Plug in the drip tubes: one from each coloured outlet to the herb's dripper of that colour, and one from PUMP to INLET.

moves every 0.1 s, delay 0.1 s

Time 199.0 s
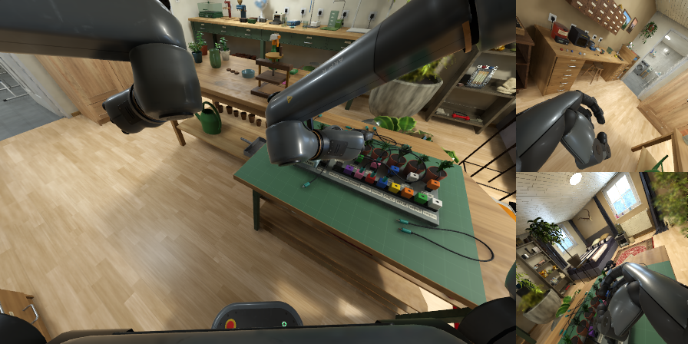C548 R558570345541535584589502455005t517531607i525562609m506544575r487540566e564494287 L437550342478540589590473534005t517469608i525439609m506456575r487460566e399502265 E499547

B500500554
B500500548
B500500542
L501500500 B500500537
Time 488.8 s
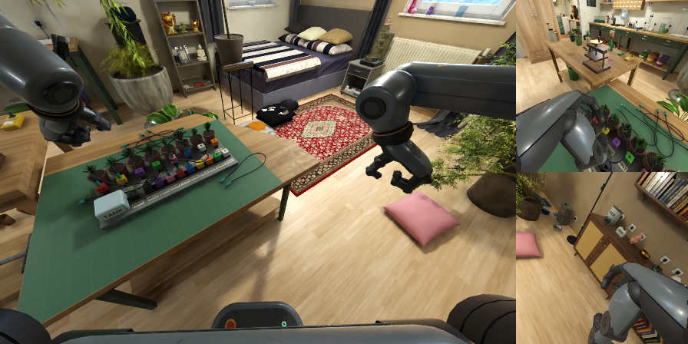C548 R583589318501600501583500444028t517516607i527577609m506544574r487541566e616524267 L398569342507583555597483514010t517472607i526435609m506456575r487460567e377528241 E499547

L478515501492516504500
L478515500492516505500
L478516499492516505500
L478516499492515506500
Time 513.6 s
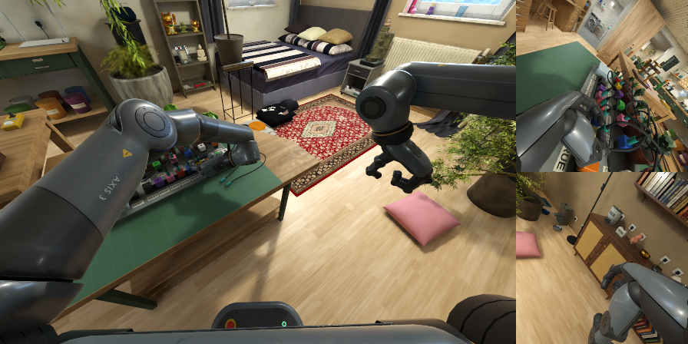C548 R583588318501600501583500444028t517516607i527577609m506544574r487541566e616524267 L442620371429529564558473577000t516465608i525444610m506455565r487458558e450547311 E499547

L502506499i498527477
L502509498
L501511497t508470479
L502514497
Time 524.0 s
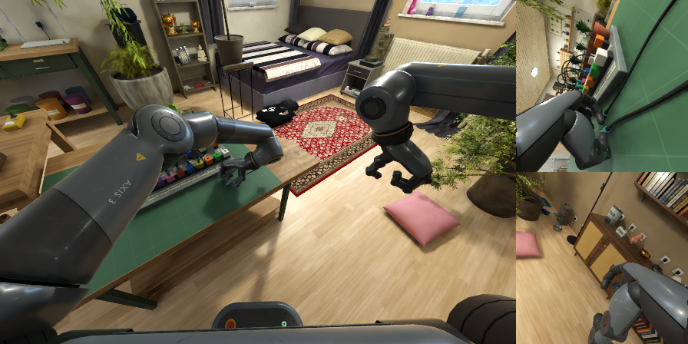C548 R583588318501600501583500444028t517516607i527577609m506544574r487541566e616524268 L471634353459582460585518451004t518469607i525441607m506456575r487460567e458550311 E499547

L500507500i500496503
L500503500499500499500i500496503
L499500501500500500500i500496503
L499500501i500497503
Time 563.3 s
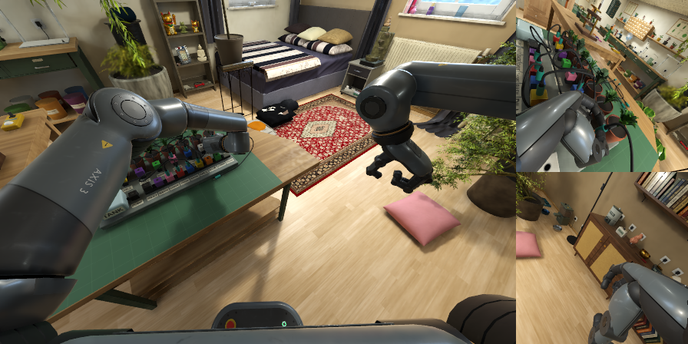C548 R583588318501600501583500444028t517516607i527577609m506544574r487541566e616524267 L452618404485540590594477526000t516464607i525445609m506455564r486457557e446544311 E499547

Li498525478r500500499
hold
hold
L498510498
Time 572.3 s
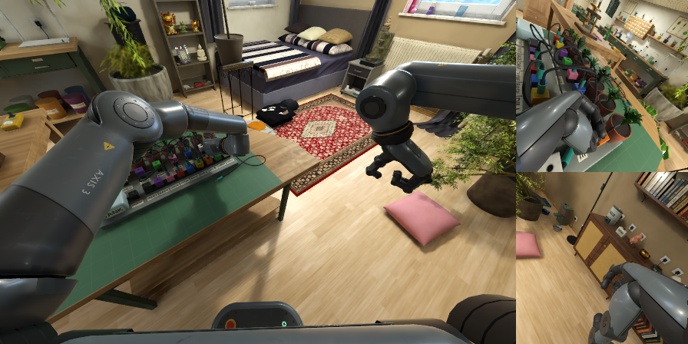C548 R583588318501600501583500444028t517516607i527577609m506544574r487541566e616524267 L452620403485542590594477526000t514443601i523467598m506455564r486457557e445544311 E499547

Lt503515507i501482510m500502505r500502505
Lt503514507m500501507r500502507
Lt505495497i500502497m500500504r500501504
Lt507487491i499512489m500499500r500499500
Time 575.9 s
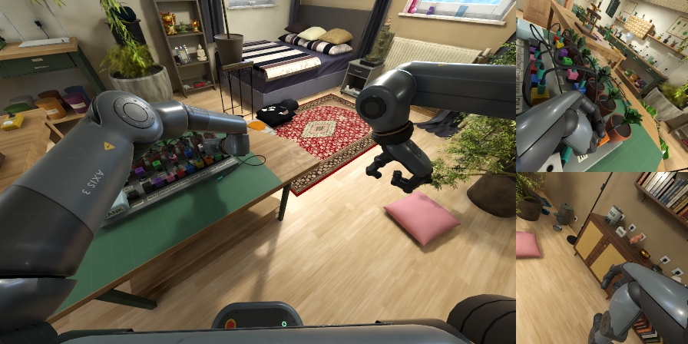C548 R583588318501600501583500444028t517516607i527577609m506544574r487541566e616524267 L452620403485542590594477526000t513443601i523466598m506455567r487458559e445544311 E499547

Li500507494m500500497r500499498
Li500507493
Lt509487489m500500498
Li500508492
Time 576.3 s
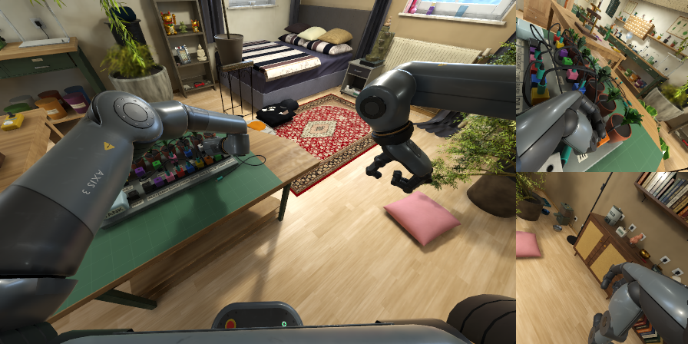C548 R583588318501600501583500444028t517516607i527577609m506544574r487541566e616524267 L452620403485542590594477526000t514443601i523466598m506455565r486457557e445544311 E499547

hold
Lt504515507i501483511m500501501r500500501
Lt503515507i501483510m500502505r500501504
Li501484508m500502507r500502506
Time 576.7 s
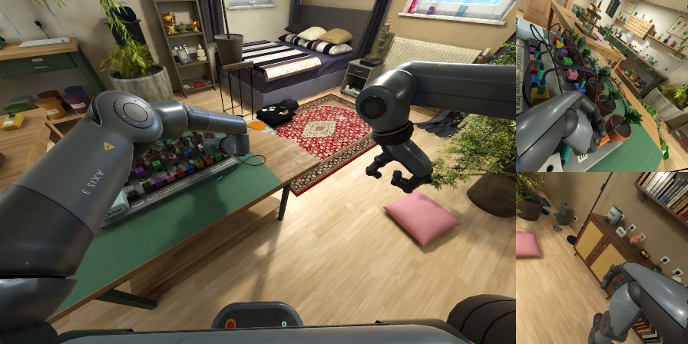C548 R583588318501600501583500444028t517516607i527577609m506544574r487541566e616524267 L452620403485542590594477526000t513447603i523462602m506456566r487458558e445544311 E499547

Lt506492495i500505495m500500503r500501503
Lt508482486i499516485m500499499r500500499
Lm500500497
Lt509484486i499513489m500500497r500500497
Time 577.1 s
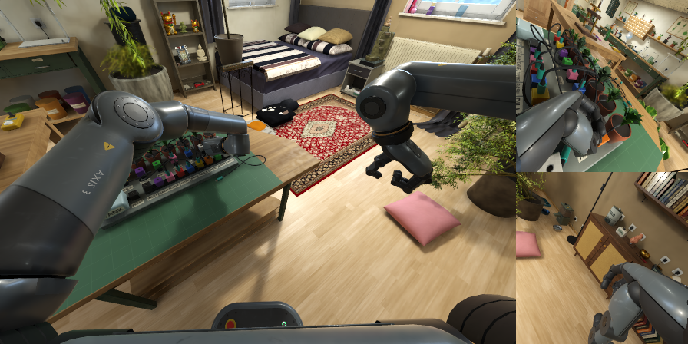C548 R583588318501600501583500444028t517516607i527577609m506544574r487541566e616524267 L452620403485542590594477526000t513445602i523463599m506456568r487459561e445544311 E499547

Lt509486489i500508494m500500497r500499497
hold
Li500507493m500500497
Lt509487489r500499499
Lm500500498
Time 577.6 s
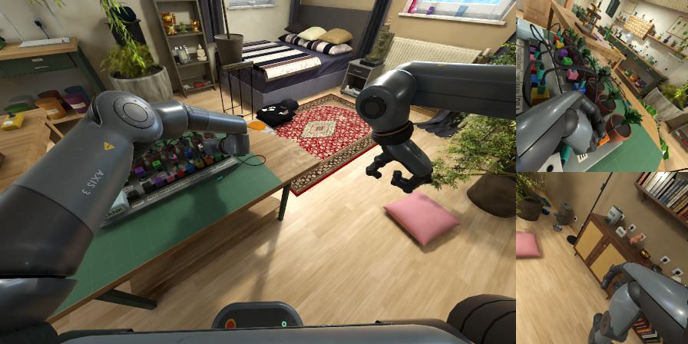C548 R583588318501600501583500444028t517516607i527577609m506544574r487541566e616524267 L452620403485542590594477526000t514443601i523466598m506454564r486457557e445544311 E499547

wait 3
Lt504515507i501483511m500501503r500502504
Lt503515507i501483510m500502506r500502506
Lt506495496i500501498m500501506r500502506
Lt508487491i499509492m500500501r500500501
Lt509482486i499514487m500499498r500500497
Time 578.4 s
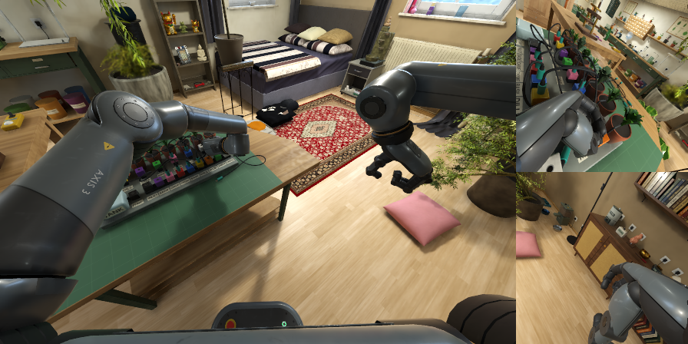C548 R583588318501600501583500444028t517516607i527577609m506544574r487541566e616524267 L452620403485542590594477526000t514446603i523462601m506457569r487459563e445544311 E499547

Li499512489m500500497r500500497
Lt509485487m500500497r500500497
Lt509487488i500508492m500500497r500499498
Lt509487489r500499498
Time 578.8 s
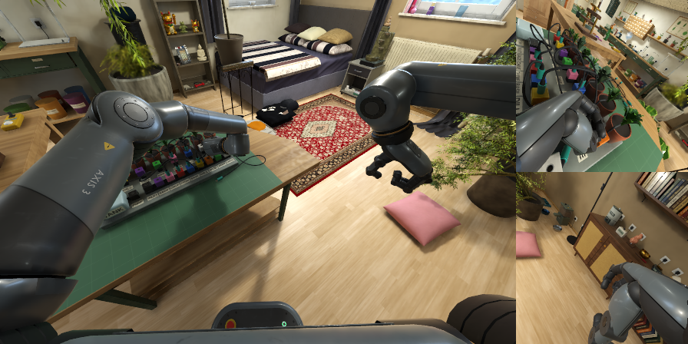C548 R583588318501600501583500444028t517516607i527577609m506544574r487541566e616524267 L452620403485542590594477526000t514443601i523466599m506455566r487459558e445544311 E499547

Lm500500497
Lr500499499
Lr500499499
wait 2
Lt503514506i501484510m500501501r500501501
Lt503515507i501483510m500502505r500502505
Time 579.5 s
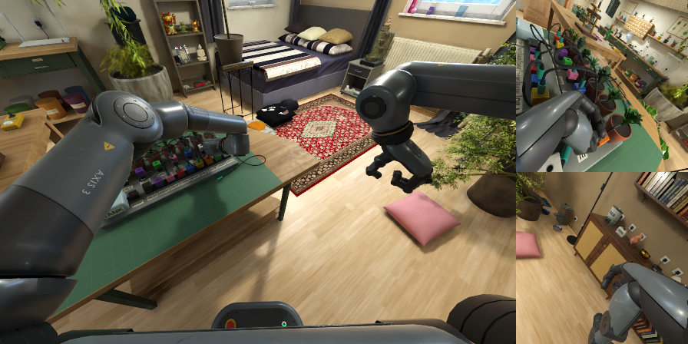C548 R583588318501600501583500444028t517516607i527577609m506544574r487541566e616524267 L452620403485542590594477526000t513444602i523464600m506455564r486458557e445544311 E499547

Li501484508m500501507r500502507
Lt506492494i500506494m500500503r500500503
Lt508482486i499516485m500499499r500499498
Lm500500497r500500497
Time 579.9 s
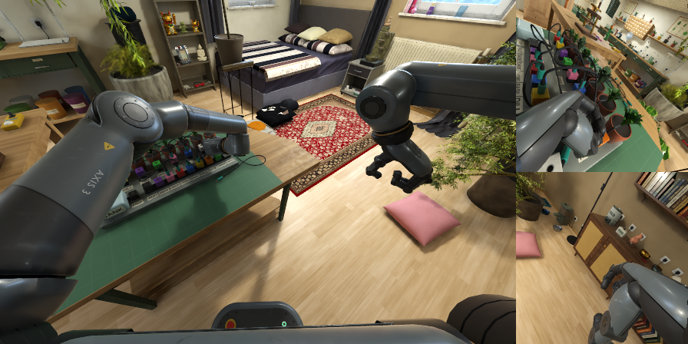C548 R583588318501600501583500444028t517516607i527577609m506544574r487541566e616524267 L452620403485542590594477526000t513446602i523462600m506456568r487459561e445544311 E499547

Lt509484487i499512490m500500497r500500497
Lt509486489i499508494m500500497r500499497
Lr500499498
Li500508493m500500497r500499498
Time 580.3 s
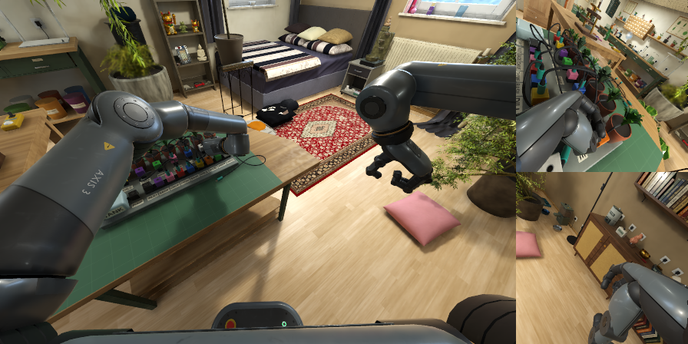C548 R583588318501600501583500444028t517516607i527577609m506544574r487541566e616524267 L452620403485542590594477526000t513443601i523466599m506455565r487458557e445544311 E499547

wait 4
Lt504515507i501483511m500501502r500501503
Lt503515507i501482510m500502506r500502506
Lt503514506m500501507r500502507
Lt505496497i500502498m500500503r500500503
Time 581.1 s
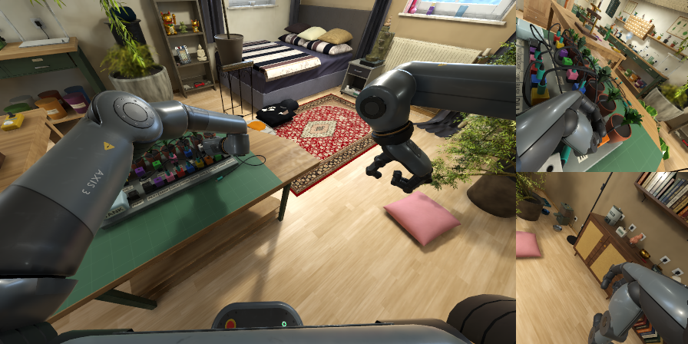C548 R583588318501600501583500444028t517516607i527577609m506544574r487541566e616524267 L452620403485542590594477526000t514448603i523459603m506456568r487459561e445544311 E499547

Lt507485489i499514487m500499499r500499499
Lt508483486i499515485m500500498r500500497
Lt509483486i499513488m500500497r500500497
Lt509485488i499510492m500500497r500500497
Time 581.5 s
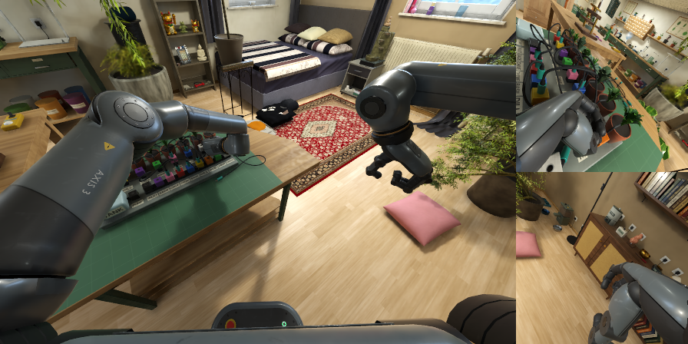C548 R583588318501600501583500444028t517516607i527577609m506544574r487541566e616524267 L452620403485542590594477526000t513444601i523465597m506456568r487459561e445544311 E499547

Lt509486489i500508494m500500497
Lm500500497r500499498
Lm500500497
Lr500499499
Lr500499499
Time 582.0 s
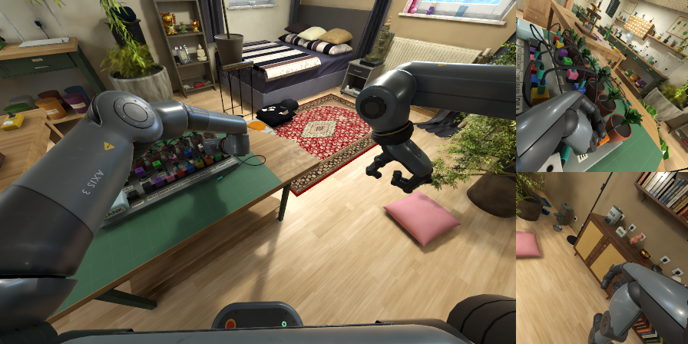C548 R583588318501600501583500444028t517516607i527577609m506544574r487541566e616524267 L452620403485542590594477526000t514443601i523467598m506455564r486457557e445544311 E499547

Lm500500499
hold
Lt504514507i501483511m500501504r500501504
Lt503515507i501482510m500502506r500502506
Lt503514506m500501508r500502507
Lt507487489i499510489m500500502r500500501
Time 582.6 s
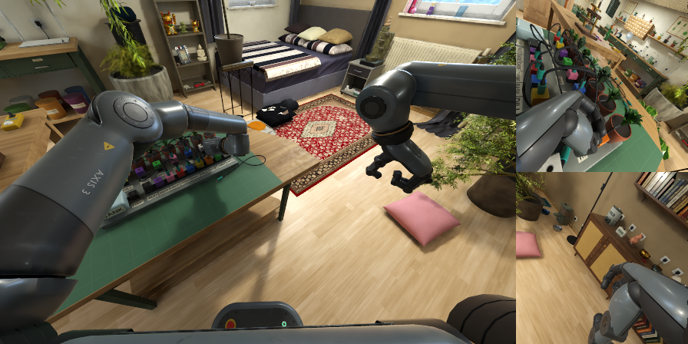C548 R583588318501600501583500444028t517516607i527577609m506544574r487541566e616524267 L452620403485542590594477526000t514448603i524458603m506457569r487459562e445544311 E499547

Lt508482486i499517484m500499498r500500497
Li499514487m500500497r500500497
Lt509485488i499511491m500500497r500500497
Lt509487489i500507495m500500497r500499497
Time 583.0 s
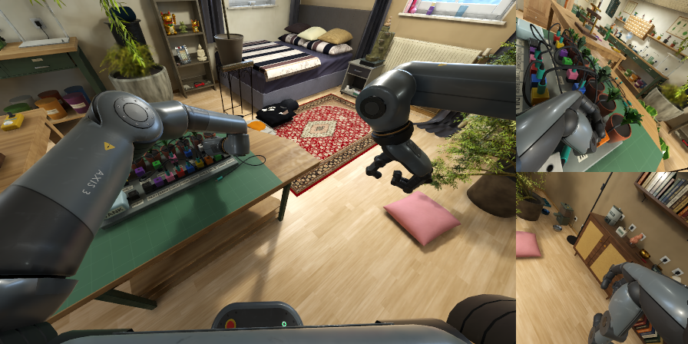C548 R583588318501600501583500444028t517516607i527577609m506544574r487541566e616524267 L452620403485542590594477526000t513443601i523467597m506456568r487459560e445544311 E499547

L500499499
L499488496501497501500i500507493m500500497r500499498
L499476493502495501500r500499499
L499471492502495501500m500500498
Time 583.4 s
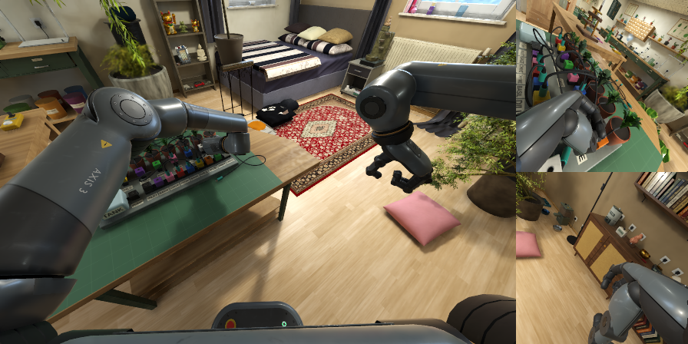C548 R583588318501600501583500444028t517516607i527577609m506544574r487541566e616524267 L452615401482541590593478529000t513443601i523467598m506455565r486458557e445541310 E499547

L498472491501495501500
L498472491501495502500t504514507i501483511r500500501
L498471490501495502500t503515507i501482510m500502504r500501504
L496464484501493501500m500502507r500502506
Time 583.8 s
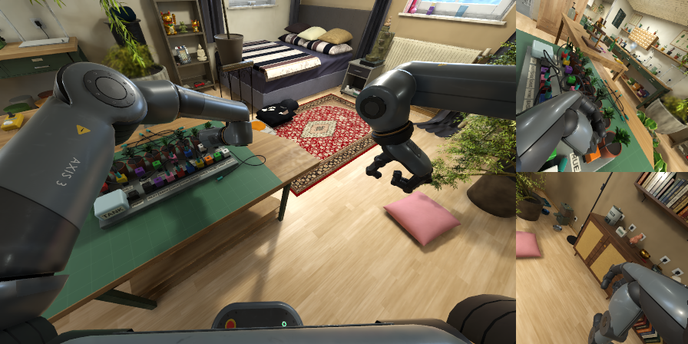C548 R583588318501600501583500444028t517516607i527577609m506544574r487541566e616524267 L451603397475539589591479535000t513448603i523461602m506455565r487458558e444533309 E499547

L495458477501492501500t503511505i501487506m500501507r500502507
L494466474499492502500t502509503m500500505r500501505
L494477475497493502500t501509504i501490506m500500503r500500503
L494484477496494501500t501510504i501489506m500500502r500500502
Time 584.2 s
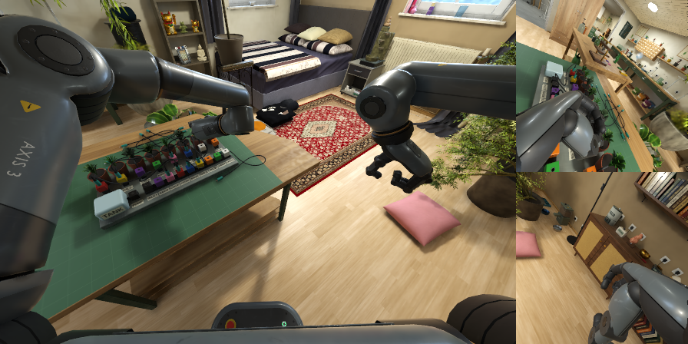C548 R583588318501600501583500444028t517516607i527577609m506544574r487541566e616524267 L448588387464539585587482545000t513451605i524457603m506457573r487460565e440522305 E499547

L494486476495495501500m500500502
L492487466494493503500t501509503
L490491456492491504500i501490505
L489498452490491504500t500509503
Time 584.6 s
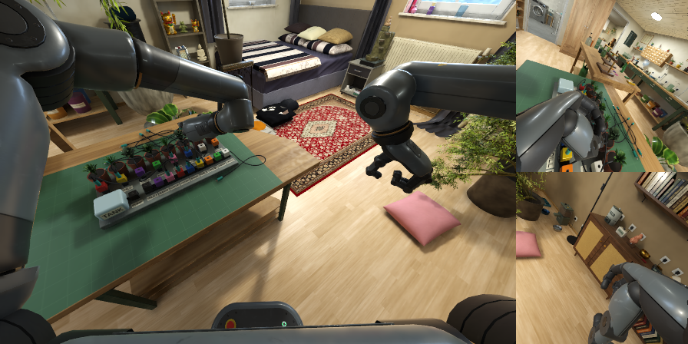C548 R583588318501600501583500444028t517516607i527577609m506544574r487541566e616524267 L444583372455545577583490555000t513453605i524454604m506457574r487460566e435515301 E499547

L489505452489491504500
L489510451489491505500t501502500i500497501m500500499r500500499e495495496
L489511452489492506500t503488493i499510493m500500497r500500498
L491510459490493506500t506478484i499520484r500500497e499498498
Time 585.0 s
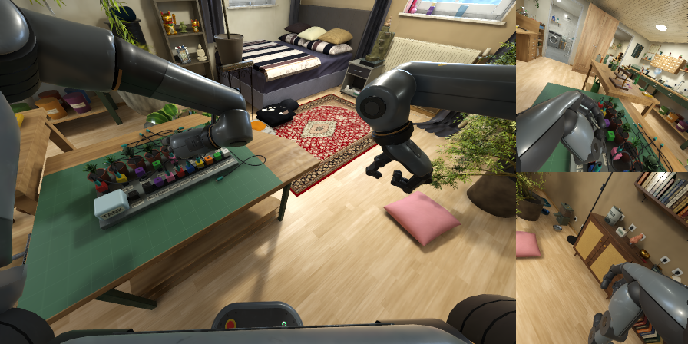C548 R583588318501600501583500444028t517516607i527577609m506544574r487541566e616524267 L439586350443553563576505565000t514458606i524449606m506457573r487460565e432512298 E499547

L493508469491495504500t507476481i499522481m500500497r500500497e506495498
L496505483495497502500t506484488i499514488m500500497r500500497e507494498
L499502494498498501500t500512507i501486510m500500497r500500497
Lm500501499r500499499
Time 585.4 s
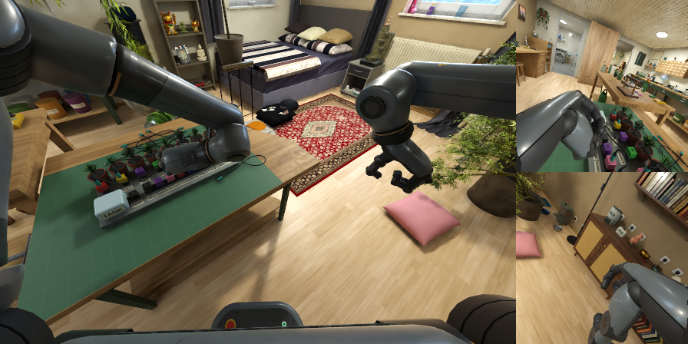C548 R583588318501600501583500444028t517516607i527577609m506544574r487541566e616524267 L437588341438555556573514567000t513450601i524459600m506456569r487460561e433510298 E499547

Lt500512507m500501502r500500502
Lt501501500i500498500m500500501r500500501
Lt502497498i500503498m500500497r500500497 B502500503
Lt504485490i499513490m500500497r500500497 B510500514
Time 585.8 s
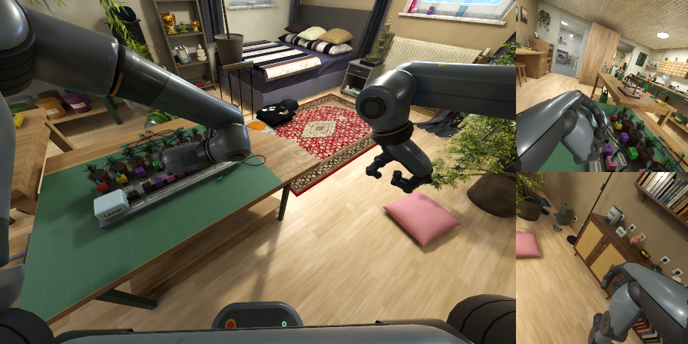C548 R583588318501600501583500444028t517516607i527577609m506544574r487541566e616524267 L437588341437555555572514568000t513457606i524450606m506456569r487459561e434510298 E499547

Lt504487492i499512492m500500497r500500497 B521501532
R498501504 L498502503t503493496i500506496m500500497r500499497 B533502550
L496503504t502501501i500499501 B540502560
Lt501506504i500493504m500500497r500499497 B543502562
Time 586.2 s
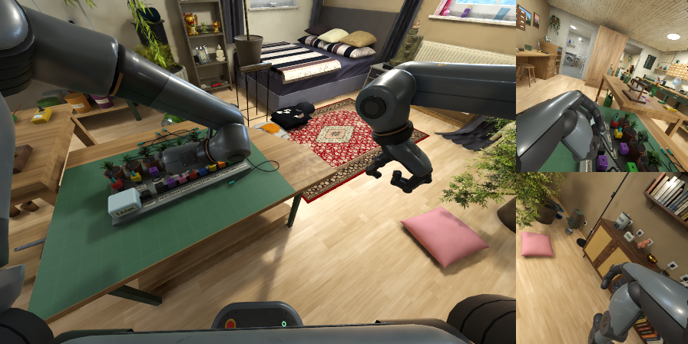C548 R583588318501600501583500444028t517516607i527577609m506544574r487541566e616524267 L436588341437555555572514568000t512453603i524454603m506456565r487458557e433510297 E499547

Lt501507504i501493504m500499498r500499499 B542502561
Lm500499500r500500501 B535502552
Lm500500503r500500503 B525501537
Lt502493496i500506496m500500504r500501504 B514501518
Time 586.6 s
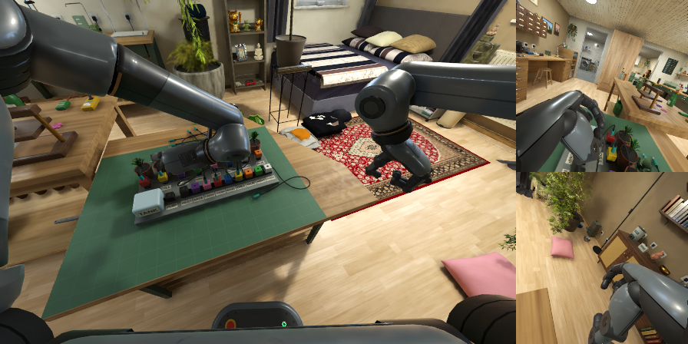C548 R583588318501600500583499444028t517516607i527577609m506544574r487541566e616523266 L436589341438555555572514568000t513459606i524447607m506456565r487458557e434510296 E499547

L502498497t504482488i499516488
R503499496 Lt506476481i498521481m500499500r500500501
R502499497 L502498498t505484488i499515488m500500497r500499497
Lt500514508i501487510m500500497r500499497
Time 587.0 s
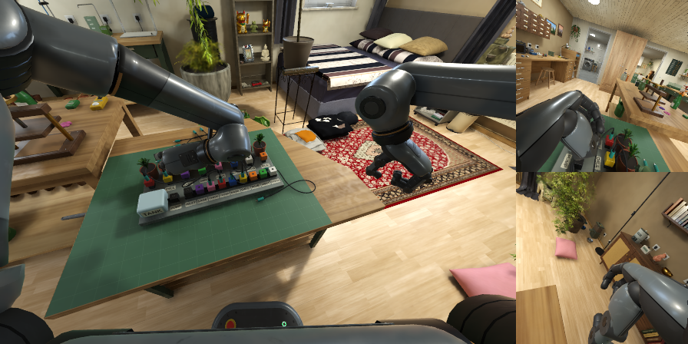C548 R583588318501600501583500444028t517516607i527577609m506544574r487541566e616524267 L437588341437555556572514568000t513447598i523461597m506454566r487458559e433510298 E499547

Lt500515509i501484512m500501501r500500501
Lm500501505r500501505
Lt501501501i500498500m500501504r500501504
Lt503492495i500508494m500501500r500500499
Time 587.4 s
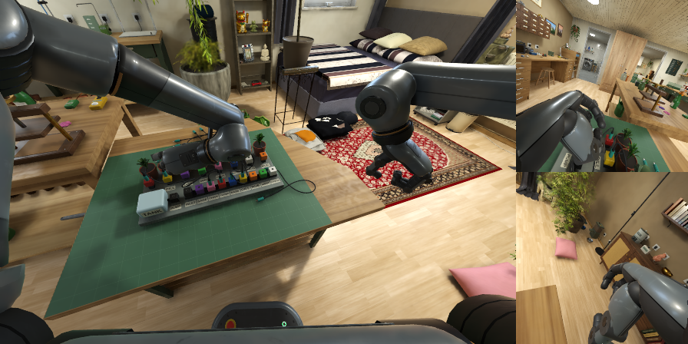C548 R583588318501600501583500444028t517516607i527577609m506544574r487541566e616524267 L437588341437555555572514568000t513459606i524447607m506456569r487459562e434510298 E499547

Lt505481488i499517487m500500498r500500498
Ri500499500 Lt506481487i499516487m500500497r500500497
R496502503500503500500t500506500i499494500 Lt504488493i499510493m500500497r500499497
R490506507500507500500t500512500i499488500 Lt500513507i501488509m500500497
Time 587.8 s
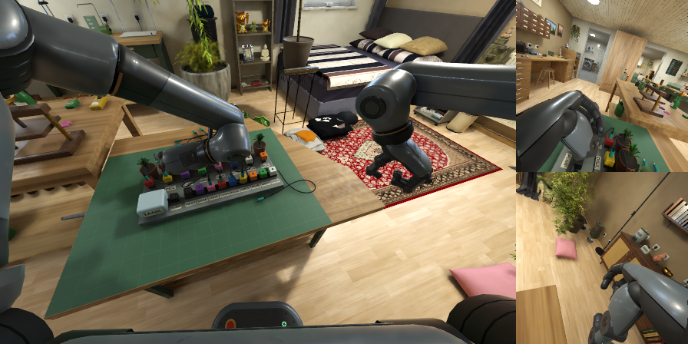C548 R582589318501600501582500443026t517517608i527575609m506544574r487541566e615524268 L437588341437555555572514568000t513448600i524459599m506456566r487458558e434510298 E499547

R484510513500511500500i499488500 Lm500500501r500500502
R479514518500514500500t500508500i499495500 Lt500512506i501489507m500500505r500501505
R476516520500515500500t500498500i500499499 Lt501505503i501495503
R476517520500516500500t501500499i500494497m500500498r500500498 Lt502494497i500506496
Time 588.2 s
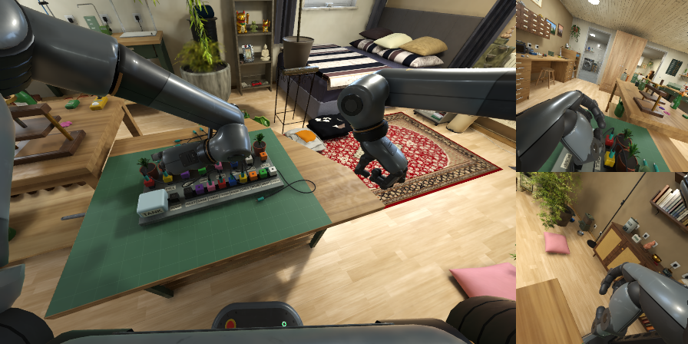C548 R574594325501600500569499428010t517528608i526565609m506544574r487541566e609524280 L437588341437555555572514568000t513460607i525447608m506456569r487459562e434510297 E499547

R476519520500516501500t500498500i500498500m500500501r500500501 Lt505482489i499516488r500501500
R476521519500516501500t500503500m500500501r500500501 Lt507475481i499522480m500500498r500500498
R476523520500516501500t500503499i500498500m500500501r500500501 Lt505483488i499515488m500500497r500500497
R475525520501516500500t501509497i499492496m500500497r500500497 Lt501512507i501489508m500500497
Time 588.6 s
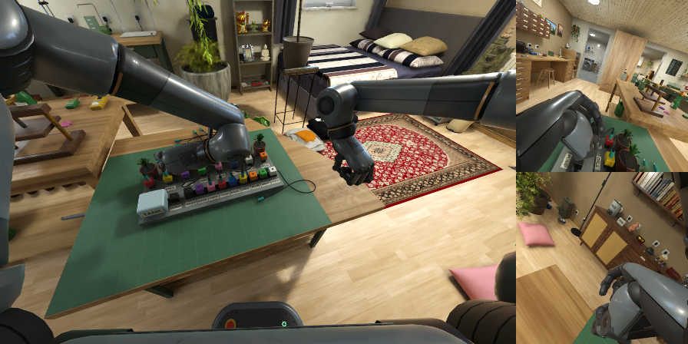C548 R563603334501600499549499413008t517528607i525562609m506544575r487540567e600530293 L437588341437555556572514568000t513447599i524460598m506455568r487459560e434510298 E499547

R475526520501516500500t500501500i500499500m500499500r500499500 Lt500514508m500500499r500499500
R476527520501516501500i500504502m500500501r500500501 Li501487508m500501503r500500503
R479525518501515501500 Lm500500505r500501505
R483522515501512501500e483515514 Lt501502501i500498501m500500501r500500501
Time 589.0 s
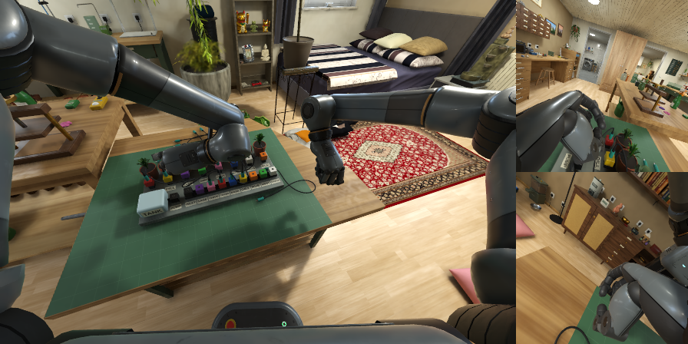C548 R553615343501600500527499404006t517530607i525562609m506544575r487540567e591538302 L437588341437555555572514568000t513460607i525446609m506456570r487459562e434510297 E499547

R489514509500507501500e489509508 Lt503487493i499512492m500500499r500500499
R496505503500503500500e495502503 Lt506477485i499521483m500500498r500500497
Re500500500 Lt507476481i499521480m500500497r500500497
Lt506484489i499514488m500500497
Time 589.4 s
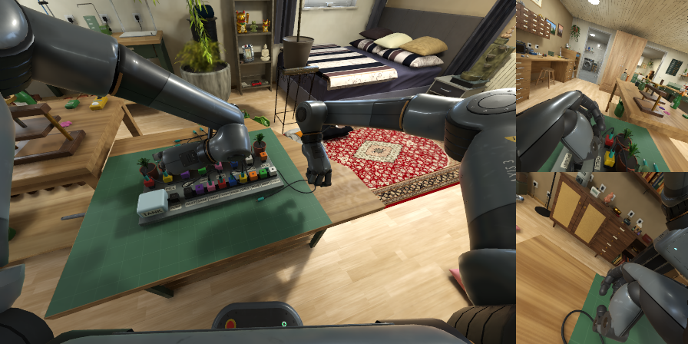C548 R550619345501600499520499402007t517529607i525563609m506544575r487540567e588541304 L437588341437555555572514568000t514447599i524460599m506456568r487459560e434510298 E499547

Lt500514508i501486510m500500498r500499498
R500500500 Lm500501502r500500502
Lt500513507m500501505r500501505
Lt501502501i500498501m500500504r500501504
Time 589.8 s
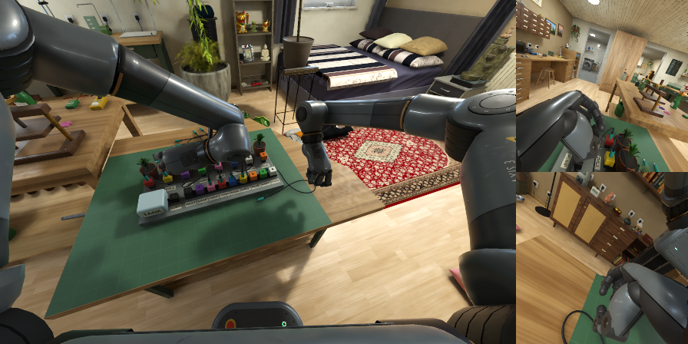C548 R550619345500600500520500402007t517529607i525563609m506544575r487540567e588541304 L437588341437555555572514568000t513458606i524449607m506457569r487459561e434510298 E499547

Lt501499499i500501499m500500498r500499498
R501510500501500500500 Lt503487492i499512491m500500497r500500497
R502525501501500501500 Lt504485491i499513490m500500497r500500497
R503533501 Lt503491495i500508495m500500497r500499497
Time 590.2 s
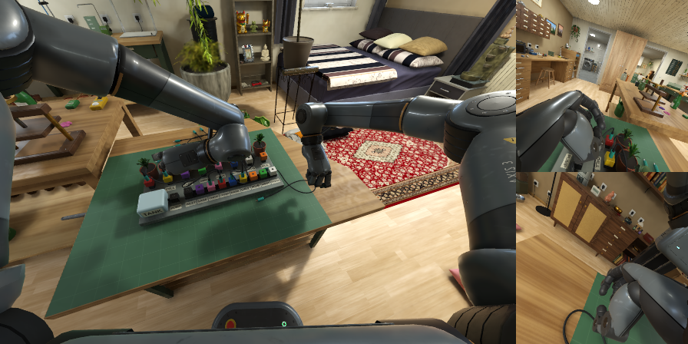C548 R551624345500600500520500402007t517529607i525563609m506544575r487540567e588543305 L437588341437555555572514568000t513453603i524453604m506456567r487459560e434510298 E499547

R502531501 Lt502499500i500501500m500500497r500499497
R500525500 Lt501510505i501490506m500500497
R499518500 Lt501508504i501492504m500499500r500500501
R499512500 Lm500499502r500500502
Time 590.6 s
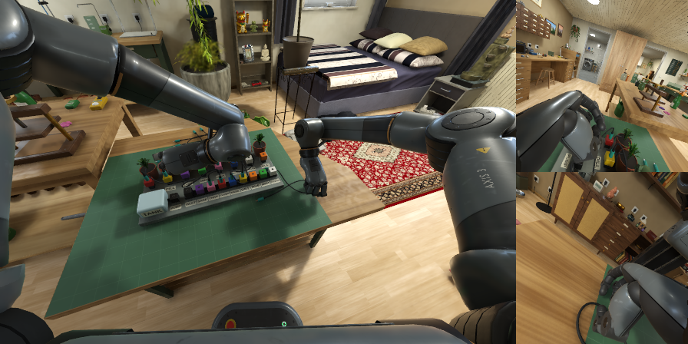C548 R551635346500600500521500402007t517529607i525563609m506544575r487540567e586549306 L437588341437555555572514568000t513457605i524449607m506456564r487458557e434510298 E499547

R500507500 Lm500500503r500500503
R500503500 Lt503489494i499511493m500500503
R500501500 Lt506479486i499520485m500500501
Lt506476483i498521482m500500499r500500499
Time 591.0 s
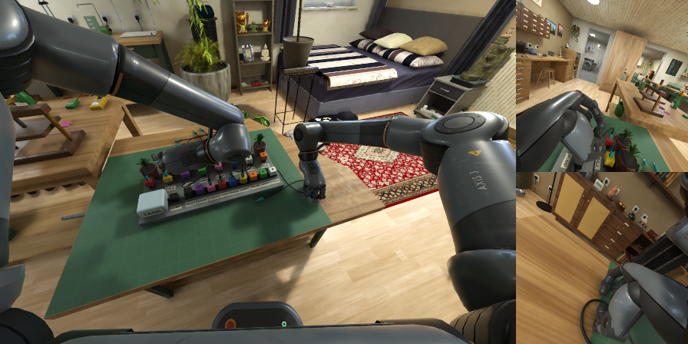C548 R551637346500600500521501402007t517529607i525563609m506544575r487540567e586550307 L437588341437555555572514568000t513454603i524453604m506456568r487458560e434510298 E499547

Lt505484489i499514489m500500497r500499497
Ri500501500 Lt500514508i501486510
Lm500501502r500501502
R500502500 Lm500501506r500502506
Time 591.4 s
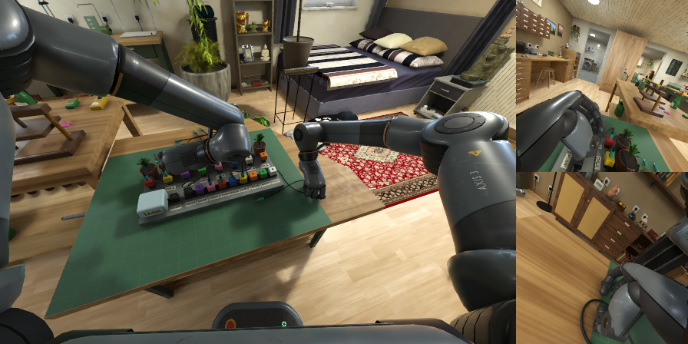C548 R551637346500600501521501402007t517529607i525563609m506544575r487540567e586550307 L437588341437555555572514568000t513452603i524454605m506456566r487458558e434510298 E499547

R500503500 Lt501503501i500498500
Rt500500501 Lt502496498i500504497m500500499r500500499
Lt504484490i499514489m500500497
R500503500 Lt505481487i499517486m500500497
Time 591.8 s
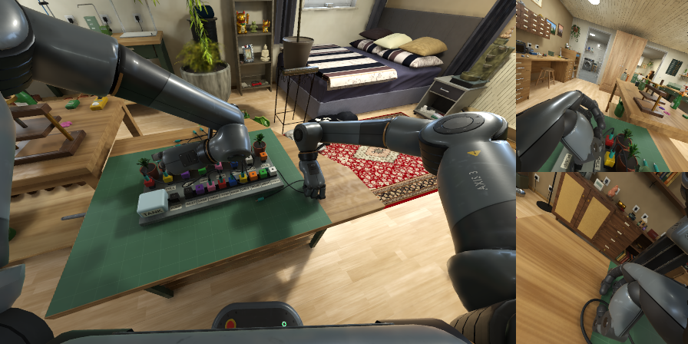C548 R551637346500600501521501402007t517530607i525563608m506544575r487540567e585551307 L437588341437555555572514568000t513455604i524451605m506456568r487459561e434510298 E499547

Lt504487491i499511491m500500497r500499497
Rt500501501i500499501 Lt503497499i500502499m500500497
Rt500504501i500496501 Lt500513508i501487510m500500499r500499499
Li501487509m500500503r500501503
